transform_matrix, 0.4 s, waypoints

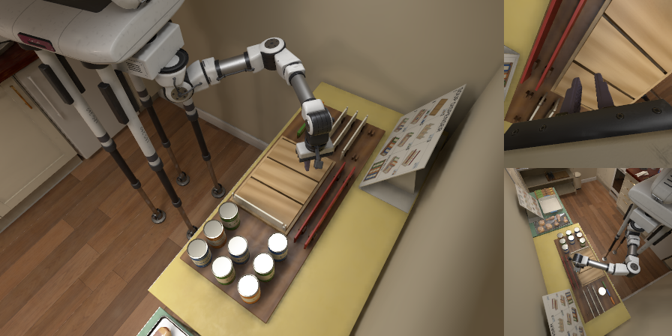R 778 -52 151, 0 0 -100, -79 -61 0, 22. Base. Camera 905 -682 1093, -28 48 -83, 91 42 -6
matrix: 0.611 -0.792 -0.003 0.778 -0.792 -0.611 -0.002 -0.052 0.000 0.004 -1.000 0.151; gripper: 0.022
base: 0.000 0.000 0.000

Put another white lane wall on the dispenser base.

matrix: 0.200 -0.980 -0.001 0.828 -0.980 -0.200 0.001 0.075 -0.001 0.001 -1.000 0.139
